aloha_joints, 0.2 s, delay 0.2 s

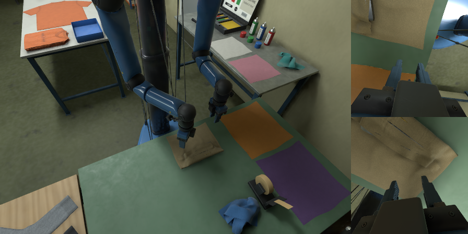R joints -25 3 97 1 -100 -19, 421 -55 216, -1 1 -100, 69 -72 -1, 53. L joints -11 -11 113 0 -102 -78, 360 159 224, 0 0 -100, -100 -1 0, 34. Torso joints 800. Base. Camera 834 -309 1007, -56 27 -78, 42 91 2
[-0.198, -0.192, 1.973, 0.002, -1.779, -1.364, 0.36, -0.432, 0.057, 1.687, 0.014, -1.745, -0.326, 0.56, 0.800, 0.000, 0.000, 0.000]

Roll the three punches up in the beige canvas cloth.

[-0.220, -0.197, 1.976, 0.002, -1.777, -1.341, 0.36, -0.404, -0.019, 1.776, 0.014, -1.762, -0.608, 0.52, 0.800, 0.000, 0.000, 0.000]
